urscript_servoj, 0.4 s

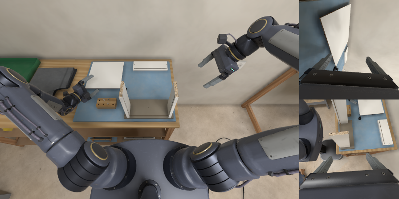R joints 55 14 53 96 -2 76 -92, 413 -237 319, 0 50 -87, 100 0 0, 108. L joints 41 51 -9 101 99 69 -71, 528 353 96, 84 -50 -20, 23 0 97, 110. Torso joints 570. Base. Head 0 60. Camera 39 1 747, 50 0 -87, 0 -100 0
servoj([0.9557, 0.2528, 0.9288, 1.6741, -0.0282, 1.3190, -1.6108]) # right
rq_move(6) # right
servoj([0.7070, 0.8924, -0.1596, 1.7604, 1.7256, 1.2093, -1.2376]) # left
rq_move(0) # left
set_torso([0.570])
set_base([0.000, 0.000, 0.0000])
set_head([0.0024, 1.0448])

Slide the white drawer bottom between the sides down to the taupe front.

servoj([0.9560, 0.2515, 0.9292, 1.6737, -0.0270, 1.3202, -1.6108]) # right
servoj([0.7046, 0.9589, -0.1465, 1.6910, 1.7383, 1.1999, -1.2280]) # left
set_base([0.000, 0.000, 0.0002])
